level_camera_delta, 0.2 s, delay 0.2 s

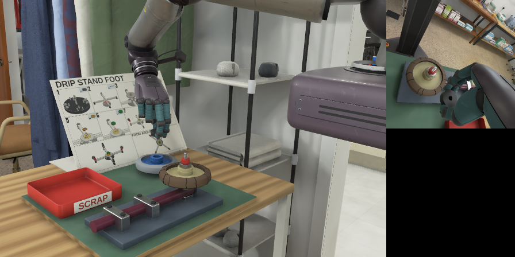R -77 266 942, 2 100 1, 35 0 -94, 28, tips 15 25 124, 23 67 125, 7 68 126, -10 43 56, -22 41 51. Camera 447, 1 26 96, 100 -3 0

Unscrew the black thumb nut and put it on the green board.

R471505519500610502486t501519495i499492498m500490497r500500500l500500500
